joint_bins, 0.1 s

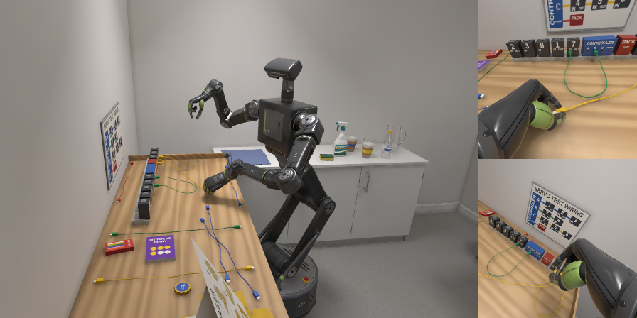R joints 9 63 40 132 76 -97 39, 371 -374 332, 26 22 -94, 96 -16 22, 7, tips 15 31 125, 15 63 126, 7 43 74, -10 40 66, -21 39 60. L joints 53 29 -86 109 13 -55 105, 447 -50 25, 3 -54 -84, -100 1 -5, 0, tips 17 -35 124, 16 -56 126, 6 -44 65, -10 -41 57, -22 -41 52. Torso joints 439. Base. Camera 1130 1360 781, -49 -80 -35, -86 51 3

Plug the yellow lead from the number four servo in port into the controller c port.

128 128 128 128 128 128 128 19 128 128 128 128 128 128 128 128 128 128 128 128 128 128 128 138 123 130 127 145 120 124 0 127 134 130 126 123 130 128 128 128 128 128 128 128 128 128 128 128 128 128
